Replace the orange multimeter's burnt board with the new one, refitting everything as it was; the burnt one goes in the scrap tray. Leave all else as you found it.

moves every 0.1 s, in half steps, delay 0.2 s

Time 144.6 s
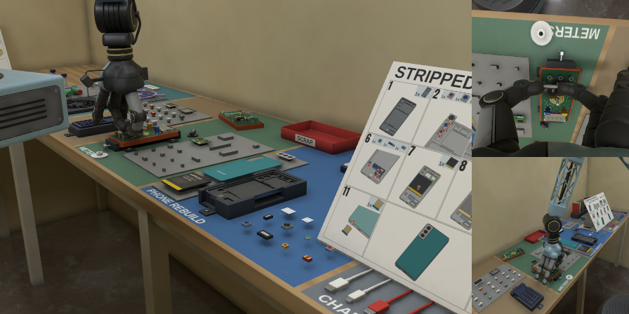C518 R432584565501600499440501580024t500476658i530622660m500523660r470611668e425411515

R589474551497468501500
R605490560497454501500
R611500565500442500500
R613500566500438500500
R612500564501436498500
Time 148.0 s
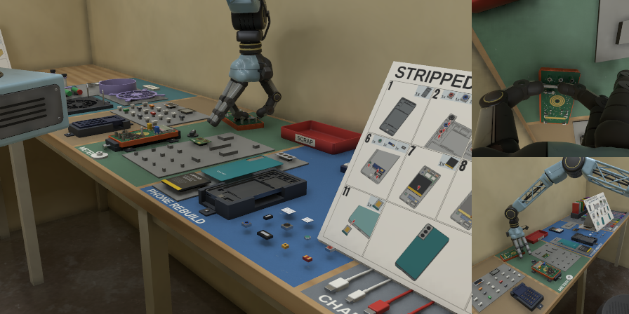C518 R510588611502600501407502464024t500476658i530622660m500523660r470611668e479456518

hold
hold
hold
hold
hold
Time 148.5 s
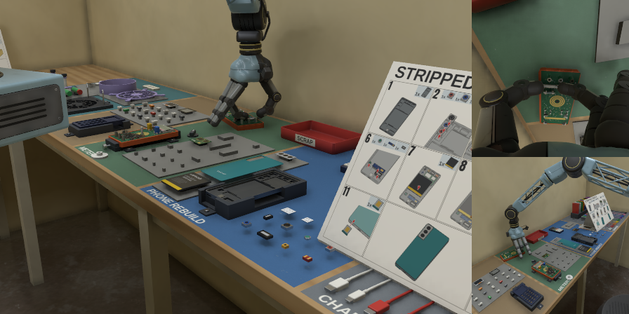C518 R510588611502600501407502464024t500476658i530622660m500523660r470611668e479456518

hold
hold
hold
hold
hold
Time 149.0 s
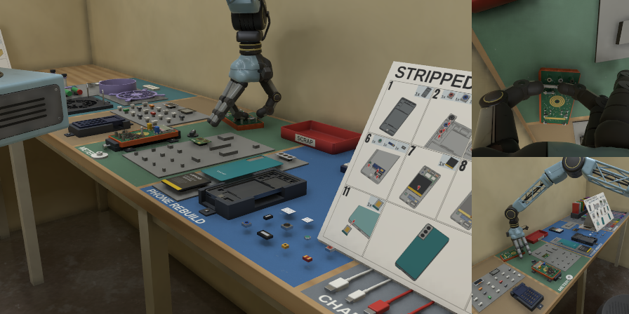C518 R510588611502600501407502464024t500476658i530622660m500523660r470611668e479456518

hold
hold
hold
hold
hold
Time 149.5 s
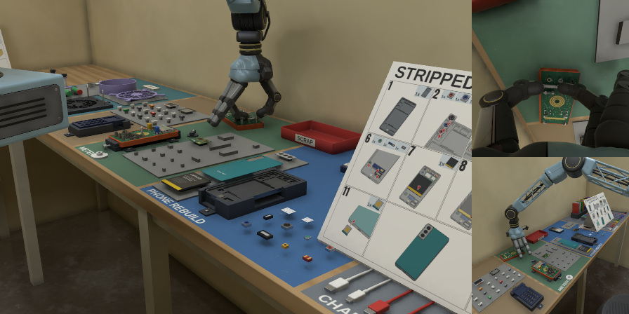C518 R510588611502600501407502464024t500476658i530622660m500523660r470611668e479456518

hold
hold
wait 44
Rt500508496i500504497m500486494r500503498
Rt500504498i500502499m500494497r500502499
Rt500499500i500499501m500500501r500501500
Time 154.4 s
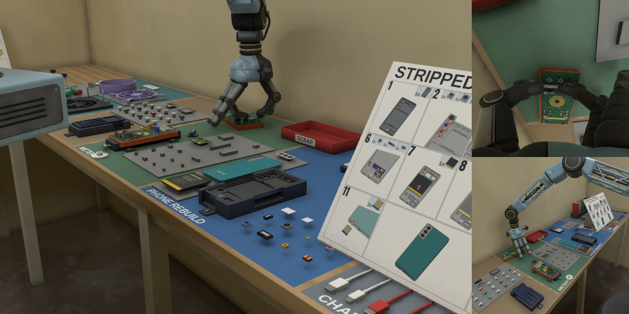C518 R510588611502600501407502464024t500476658i530622659m500523660r470611668e479456518

Rm500501500
Rr500499501
Rt500498500m500502500
Rm500502500
hold
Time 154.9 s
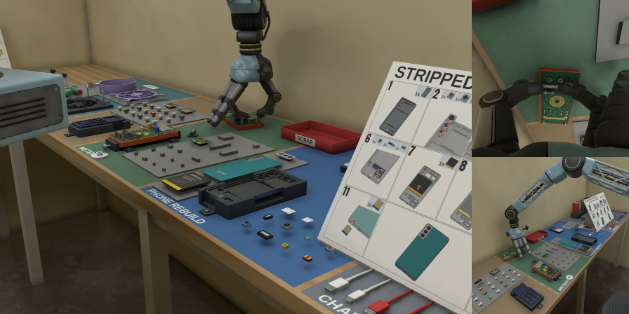C518 R510588611502600501407502464026t500475658i530622660m500524660r470611668e479456518

Rm500502500
hold
Rt500499500m500501500r500502499
R498494499i500501499m500499500r500507494
R498488499i500502498r500508494
R500482500r500510492
R502482501i500504497
R502488501i500504496r500508493
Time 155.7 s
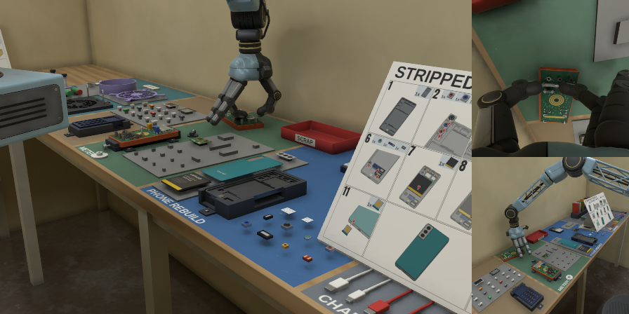C518 R509586611502600501407502464028t500473658i530621660m500525660r470617664e479454517

R501494498i500503497
hold
Rr500503497
R500500500t500501500m500499500
R500492500t500504500m500496500
R498478499t500505500m500495500
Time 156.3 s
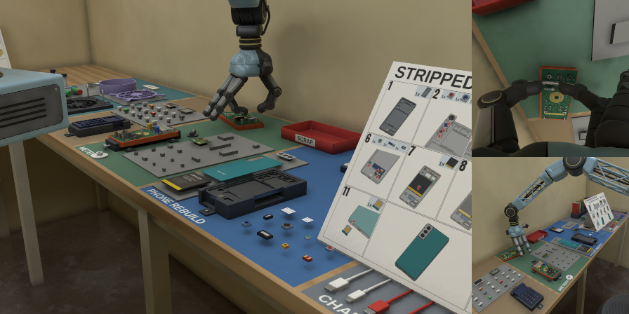C518 R510585611502600501407502464028t500473658i530625657m500525660r470622659e479453517

R477466488499506502500m500495500
R447464471499518502500t500504500m500495500r500503497
R417472455500538500500m500497500
R399486446500560500500t500502498i500498501m500494497r500502498
R391496440499574502500t500499499i500501500m500499500r500503497
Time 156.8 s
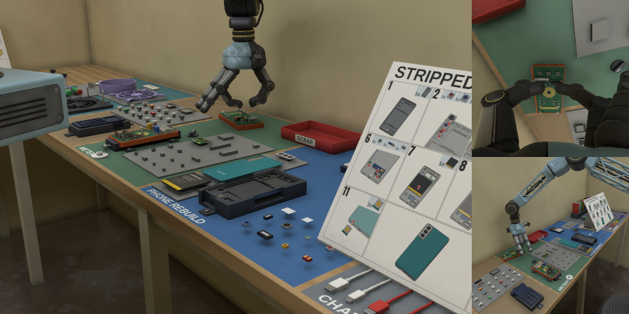C518 R503578607502600501404502472017t500478658i530625657m500518660r470622660e476446515

R390500437498580504500t500499499
R390498437499580502500t500505498i500498503m500493497r500502498
R389498439499578502500t500502501i500500501m500501501r500504496
R392498442499576502500t500501501r500505496
R400500444499572502500i500501499r500503497
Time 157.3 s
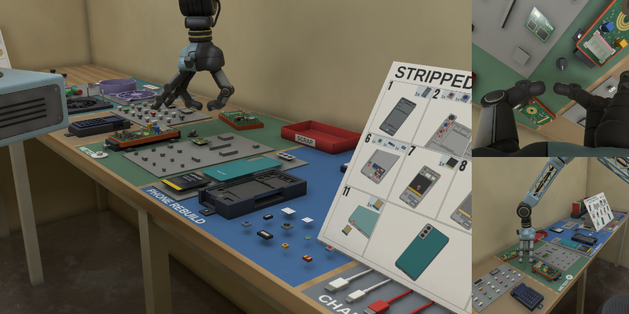C518 R475578591502600500408501539009t500481657i530624658m500513658r470620661e458426514

R409506450499558502500r500505496
R420512454499540502500i500502498r500502498
R442520468499522502500
R469528482
R488530493
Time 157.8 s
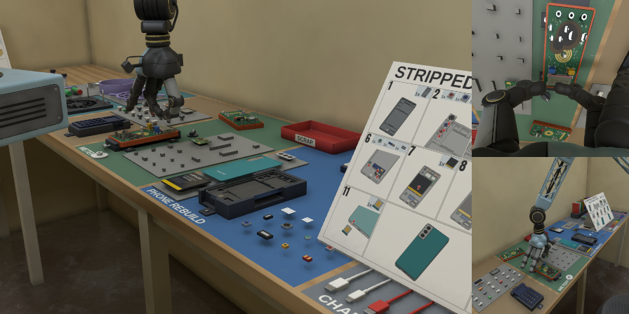C518 R451579578501600500439500579013t500481658i530622659m500517660r470624657e438414514

R496522498
R498510499500500500500
R500502500
hold
hold
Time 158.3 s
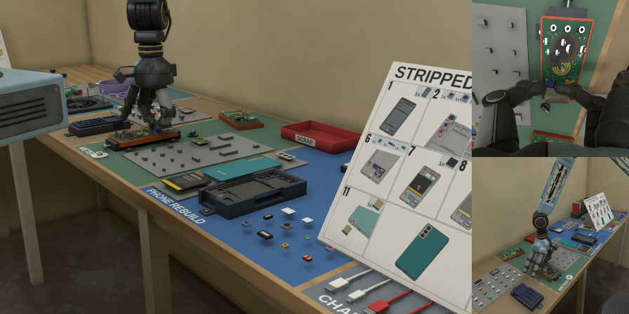C518 R448584576500600500440500580013t500481658i530622659m500517660r470624657e437416517

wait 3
Rt500503500i500502498m500497500
Rt500505500m500495500
Rt500505500m500495500
Rt500505500m500495500
Rt500499499m500499499
Rt500502498i500502498m500495497r500498502
Rt500504496i500498502m500490494r500493506
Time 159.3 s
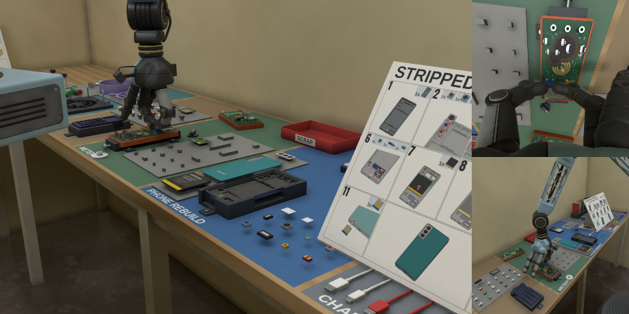C518 R448584576500600500440500580006t500484659i530621660m500513661r470624657e437416517

Rt500507496i500494505m500489494
R500498500i500492506r500492506
R500494500t500508496i500491506m500488494r500492506
R500490500i500493505r500492506
R500488500i500492505r500492505
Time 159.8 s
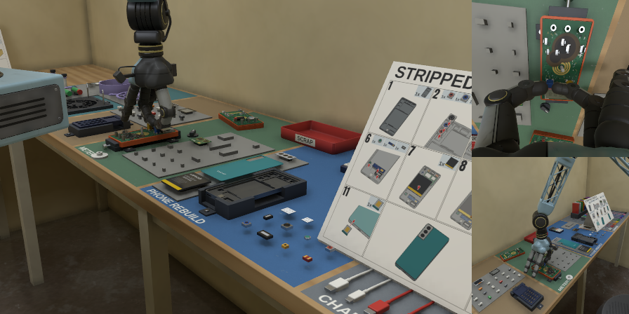C518 R448584576500600500440500580005t500484658i530616664m500512660r470618663e437416517

R500490500i500492505r500492505
Rr500492505
Ri500494503r500492505
Rr500492504
Ri500496502r500495502
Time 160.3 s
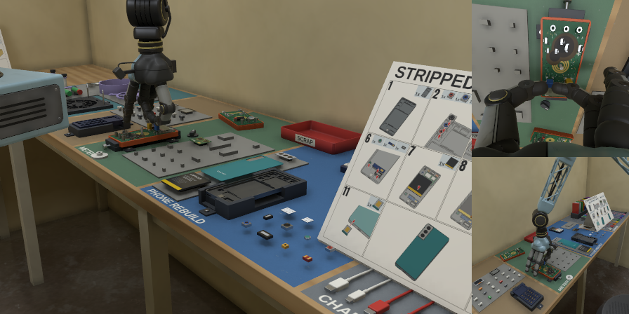C518 R448582576500600500440500580005t500484658i530604672m500512660r470606671e436415516

Ri500507496r500507496
Rr500508496
Rr500507496
Ri500507495r500507495
Ri500507495r500507495
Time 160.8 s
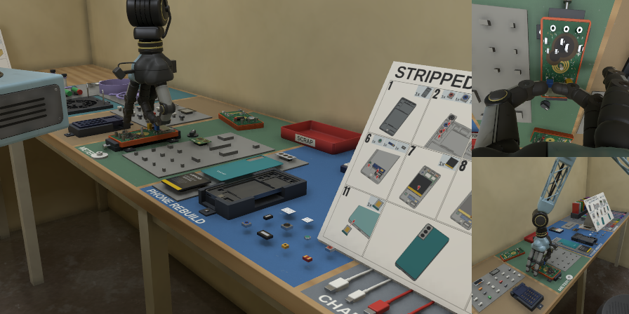C518 R448582576500600500440500580005t500484658i530605671m500512660r470605672e436415516

Ri500507495r500507495
Ri500507495r500507495
Ri500507495r500507495
hold
hold
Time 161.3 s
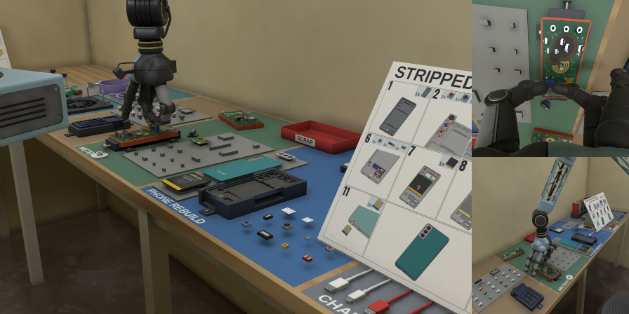C518 R448582576500600500440500580005t500484658i530615665m500512660r470613665e436415516

R500486500
R505472504
R526462525500492500500
R553464549500480500500
R576476572499458502500
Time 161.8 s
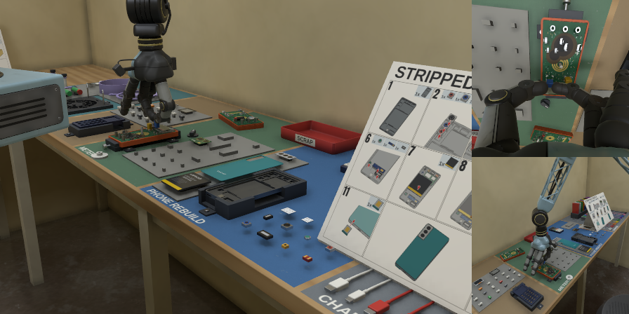C518 R448579577500600500440500580005t500484658i530619661m500512660r470618662e436413514

R586492583498438499500
R595500589498428499500
R594502591500426500500
R595500589503424499500e567576520
R593502588503424499500
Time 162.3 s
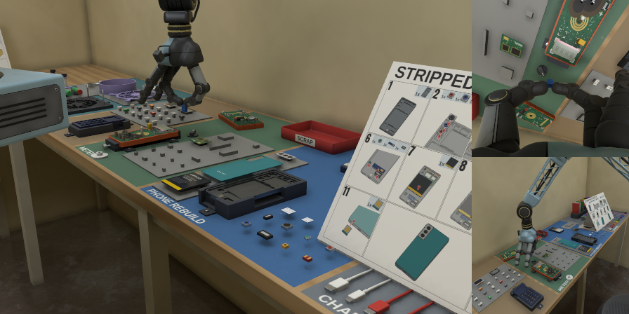C518 R469574597500600499410501543005t500484658i530619661m500512660r470618662e455427517

R590500589501426498500
R591502587501430498500
R585506580503442499500
R572512570503456499500
R550526550503476497500
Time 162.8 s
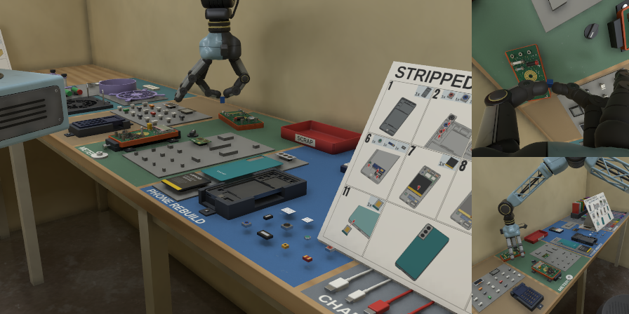C518 R491574618501600499401500484005t500484658i530619661m500512660r470618662e467446522

R530538532503490497500
R511536516
R502526505501500498500
hold
hold
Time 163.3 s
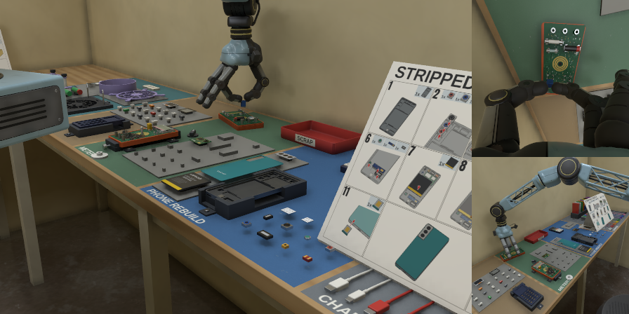C518 R503581629501600501407501464005t500484658i530619661m500512660r470618662e472464528

hold
R500500500
hold
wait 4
R498506499
R497510501
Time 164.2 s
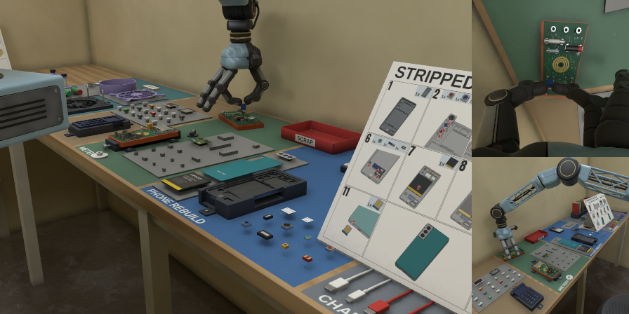C518 R503582630501600501407502464005t500484658i530620661m500512660r470618662e471465529

R497512501
R500510500
R501508498
R501508498
R500508500
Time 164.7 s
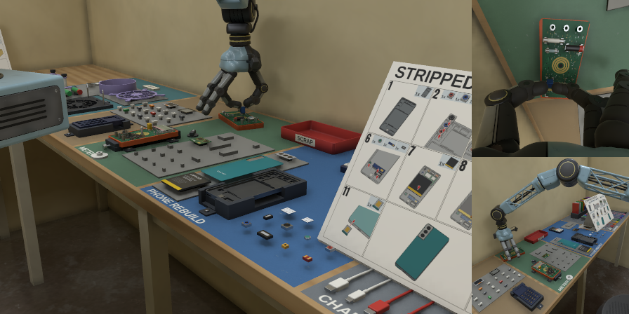C518 R503585630501600501407502464005t500484658i530620661m500512660r470618662e471466529

R500506500
R500504500
hold
hold
hold
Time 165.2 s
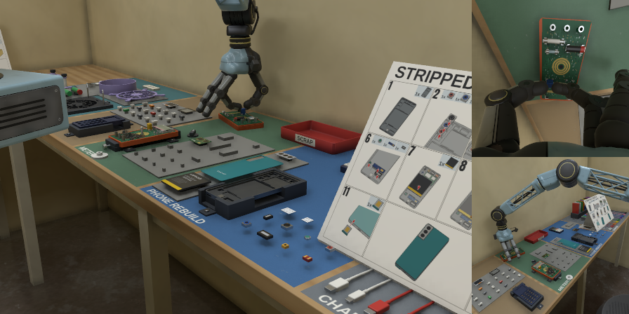C518 R503586630502600501407502464005t500484658i530620661m500512660r470618662e472467529

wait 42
R500502500t500506497i500504496m500491496r500504496
R500500500t500502499i500501499m500497499r500501499
Rt500499500i500499501m500501500r500499501
R500498500i500498502r500498502
R500486500t500498500m500502500
R495470496t500497500i500501500m500503500r500501499
R471458477500508500500t500497500i500503498m500504500r500503497
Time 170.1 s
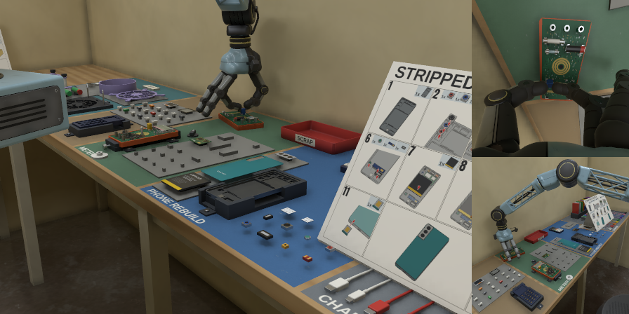C518 R503586630501600501407502464006t500483658i530620661m500513661r470619662e472467529

R442458458500520500500i500503497r500505496
R417470440500542500500i500503497
R404488430499562502500r500503498
R396498422499574502500r500501499
R393498421499578502500
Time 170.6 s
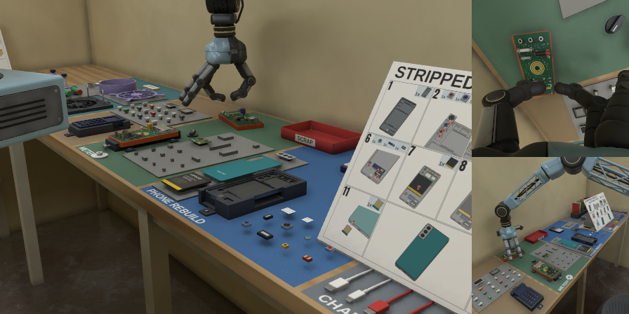C518 R490578620502600501401502484013t500480658i530623658m500517661r470624658e468450524

R391498420499578502500
R393500421498578504500
R396500422498576504500
R401498427499572502500
R409504434499556502500
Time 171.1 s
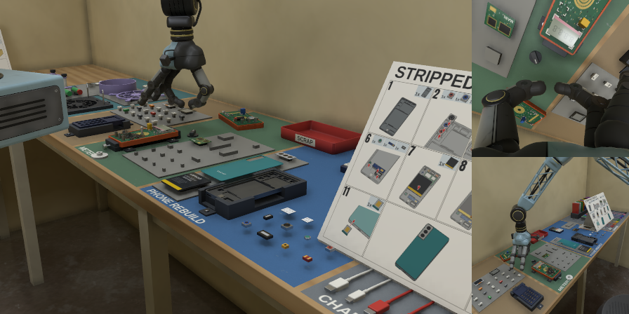C518 R462578600501600500415500552014t500480658i530624657m500517661r470624657e450427520

R422510443499538502500
R448522460499520502500
R469530476499508502500
R487530490
R496520498
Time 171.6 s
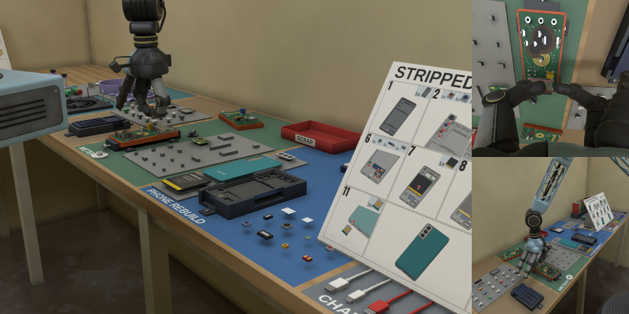C518 R443581585500600501440500580014t500480658i530624657m500517661r470624657e434417518

R500508500498500499500
hold
R500500500500500500500
hold
hold
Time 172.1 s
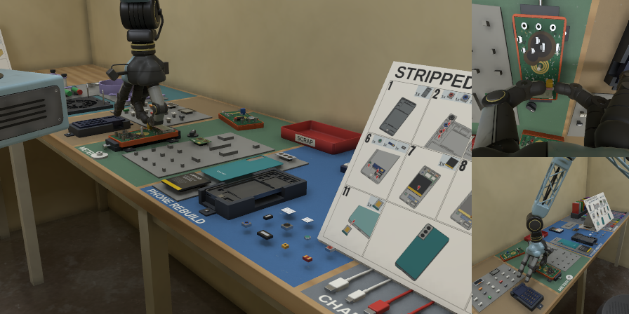C518 R442584584500600500441500580014t500480658i530624657m500517661r470624657e433419521

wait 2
Rt500502500m500498500
Rt500505500m500494500
Rt500505500
Rt500505500m500494500
Rt500501499m500498499
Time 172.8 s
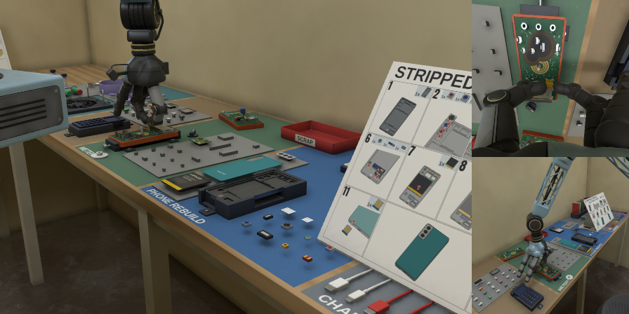C518 R442584584500600500441500580008t500483658i530624657m500514661r470624657e433419521

Rt500502498i500499501m500495497r500499501
Rt500504496i500493506m500491494r500494505
Rt500507495m500488493r500493506
Ri500492506r500492506
R500496500i500492506r500492506
R500492500i500492506r500492506
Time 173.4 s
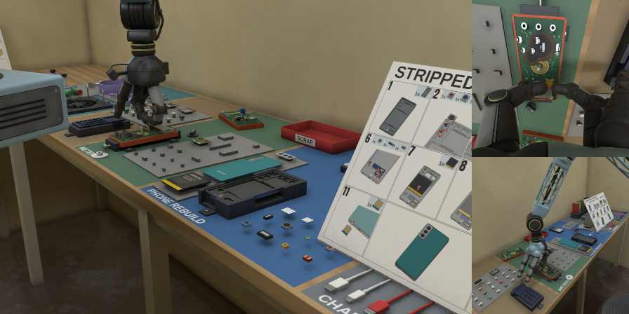C518 R442584584500600500441500580005t500483658i530620661m500512660r470620661e433419521

R500488500i500492505r500492505
R500488500i500492505r500492505
Ri500492505r500492505
Ri500492505r500492505
Ri500492504r500492505
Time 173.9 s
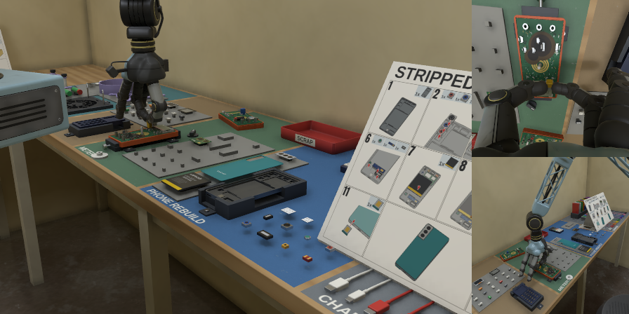C518 R442582584500600500441500580005t500483658i530608670m500512660r470608669e433418520

Rr500492504
Ri500506497r500507496
Ri500508496r500508496
Ri500508496
Ri500507495r500507495
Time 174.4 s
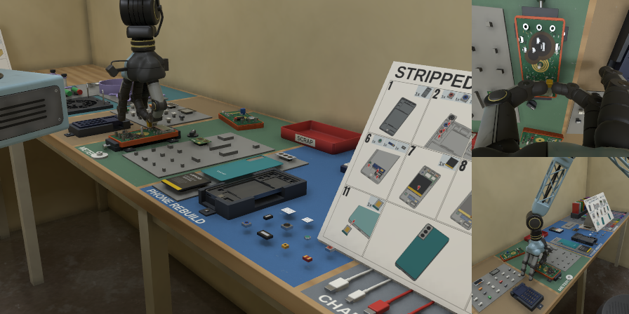C518 R442582584500600500441500580005t500483658i530599674m500512660r470599675e433418520

Ri500507495r500507495
Ri500507495r500507495
Ri500507495r500507495
Ri500507495r500507495
hold
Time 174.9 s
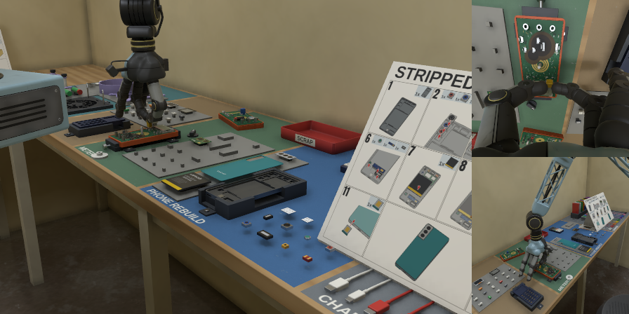C518 R442582584500600500441500580005t500483658i530612667m500512660r470612667e433418520

hold
R501486498
R506474502500498500500
R523464518500492500500
R545464537500482500500
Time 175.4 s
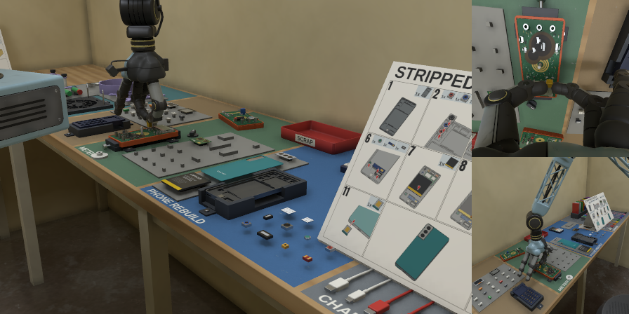C518 R442581584500600500441500580005t500483658i530618662m500512660r470619662e433417519

R568474555500460500500
R583488564498440499500
R588498569498428499500
R587502570500426500500
R586500568500426500500
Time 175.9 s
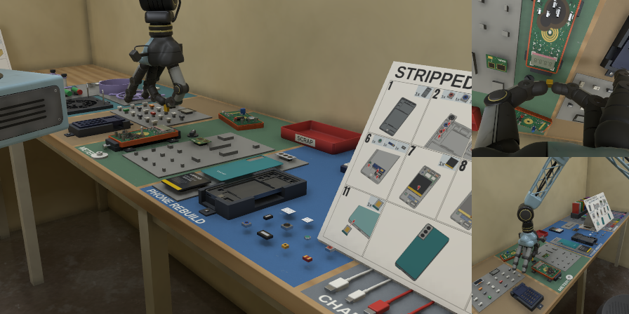C518 R455574595500600500421501561005t500483658i530618662m500512660r470619662e443420517

R588500569500426500500
R585502570501426498500
R583502566503430499500
R576504561501440498500
R568510554501456498500
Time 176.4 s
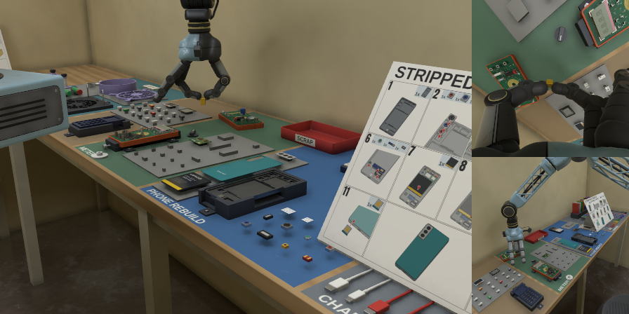C518 R477574613500600499400500498005t500483658i530618662m500512660r470619662e461438521

R550522541503474499500
R532530527503488499500
R516528513
R504520506
R499510502501500498500
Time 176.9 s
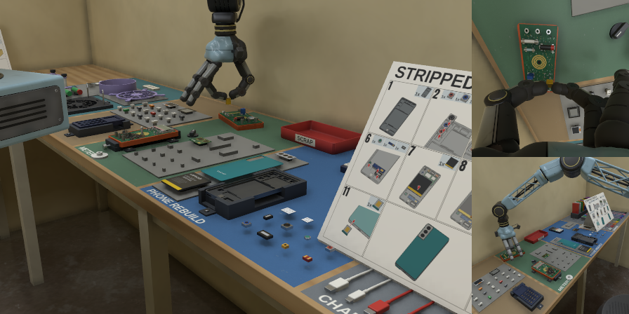C518 R493578625501600499407500464005t500483658i530618662m500512660r470619662e470455526

hold
R498500499
hold
hold
hold
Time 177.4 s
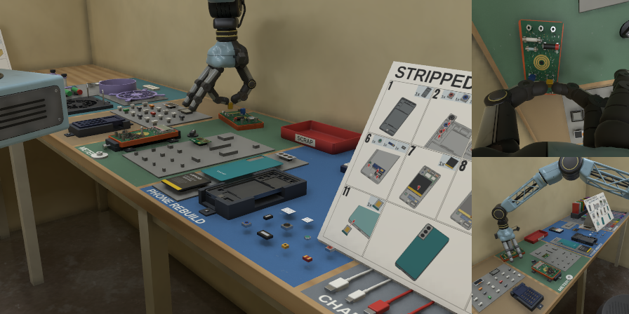C518 R494581626501600500407501464005t500483658i530618662m500512660r470619662e470457527

hold
R500508500
R500518500
R500522500
R500516500
R498510499
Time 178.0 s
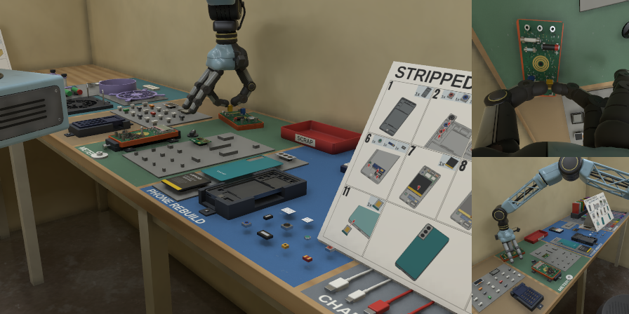C518 R493583626501600500407501464005t500483658i530618662m500512660r470619662e470458527

R498510499
R500508500
R500506500
hold
hold
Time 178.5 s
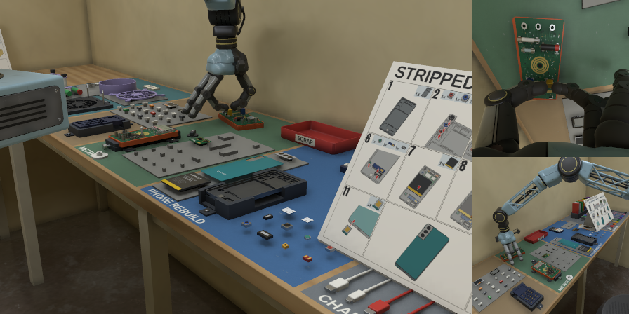C518 R493586626502600500407501464005t500483658i530618662m500512660r470619662e470460528

hold
hold
hold
hold
hold
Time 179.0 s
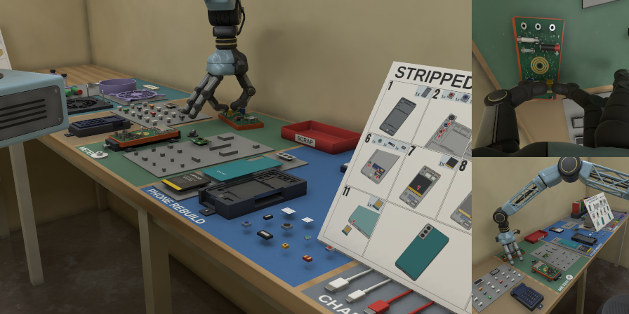C518 R493586626502600500407501464005t500483658i530618662m500512660r470619662e470460528

hold
hold
hold
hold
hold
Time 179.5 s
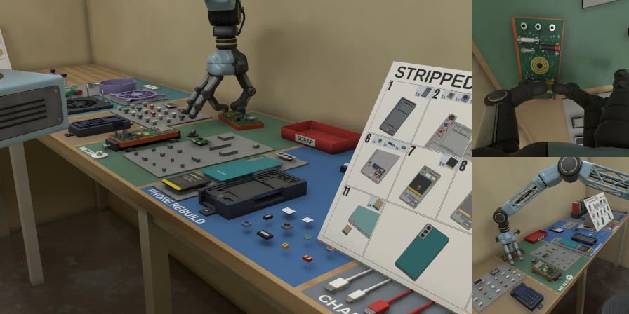C518 R493586626502600500407501464005t500483658i530618662m500512660r470619662e470460528

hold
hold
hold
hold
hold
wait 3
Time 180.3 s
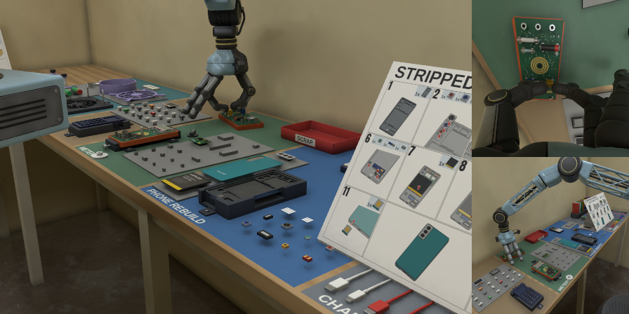C518 R493586626502600500407501464005t500483658i530618662m500512660r470619662e470460528

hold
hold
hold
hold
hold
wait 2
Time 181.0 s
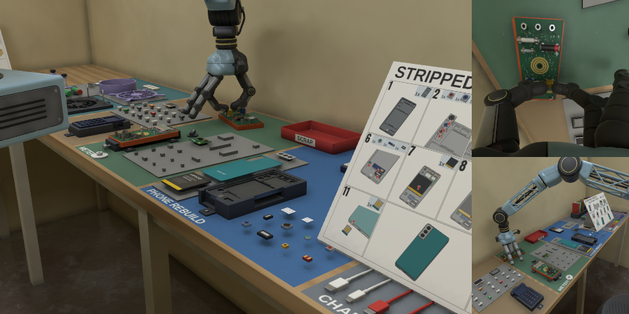C518 R493586626502600500407501464005t500483658i530618662m500512660r470619662e470460528

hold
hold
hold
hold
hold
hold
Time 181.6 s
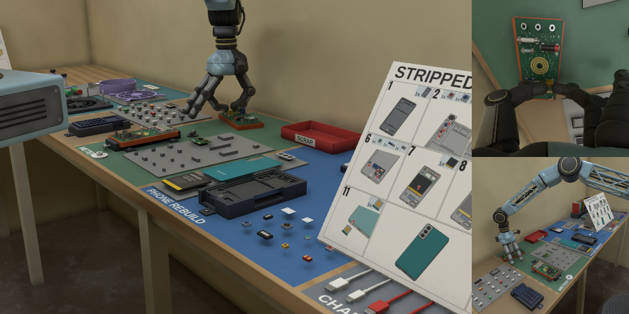C518 R493586626502600500407501464005t500483658i530618662m500512660r470619662e470460528

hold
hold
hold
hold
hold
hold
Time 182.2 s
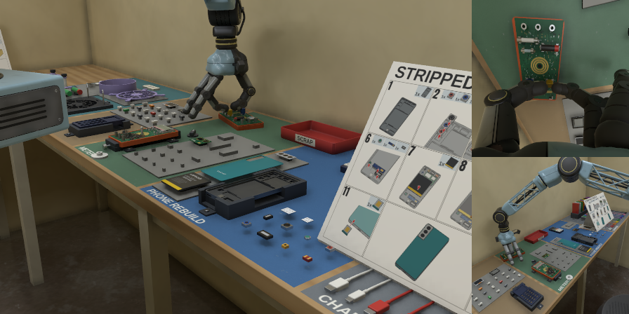C518 R493586626502600500407501464005t500483658i530618662m500512660r470619662e470460528

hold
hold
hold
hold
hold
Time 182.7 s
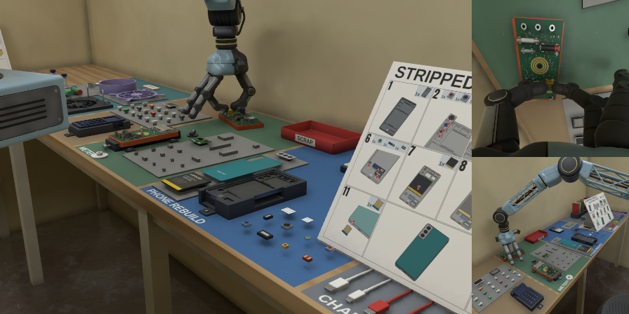C518 R493586626502600500407501464005t500483658i530618662m500512660r470619662e470460528

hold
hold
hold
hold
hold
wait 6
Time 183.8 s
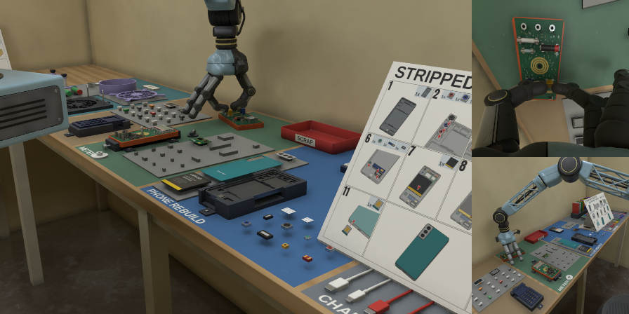C518 R493586626502600500407501464005t500483658i530618662m500512660r470619662e470460528

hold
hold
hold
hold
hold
